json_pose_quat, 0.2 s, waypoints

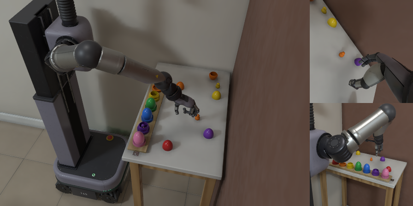R 580 -155 920, -1 0 -100, 99 12 -1, 52, tips 12 7 104, 20 71 105, 5 71 105, -8 34 55. Base. Camera 646 -998 1796, -16 70 -70, 97 23 0
{"arm": {"position": [0.580, -0.155, 0.920], "rotation": [0.004, -0.664, -0.747, 0.001], "gripper": 0.052, "thumb": [0.012, 0.007, 0.104], "index": [0.020, 0.071, 0.105], "middle": [0.005, 0.071, 0.105], "ring": [-0.008, 0.034, 0.055]}, "base": [0.000, 0.000, 0.000]}

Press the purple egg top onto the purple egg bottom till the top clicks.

{"arm": {"position": [0.649, -0.161, 0.914], "rotation": [-0.001, -0.696, -0.718, 0.000], "gripper": 0.051, "middle": [0.005, 0.072, 0.105], "ring": [-0.008, 0.034, 0.056]}}
